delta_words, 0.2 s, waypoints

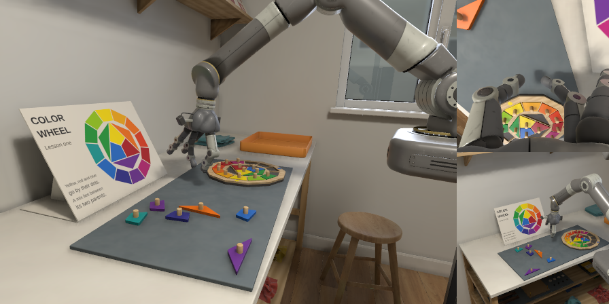R -85 252 912, -9 100 -3, -69 -4 72, 32, tips 0 -28 176, 30 125 157, 0 27 178, -30 124 157. Camera 341, 1 23 97, 100 -4 0

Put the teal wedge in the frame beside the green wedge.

R left 54 near 103 cw 1 open 1t500499499i500499500m500500500r500500500
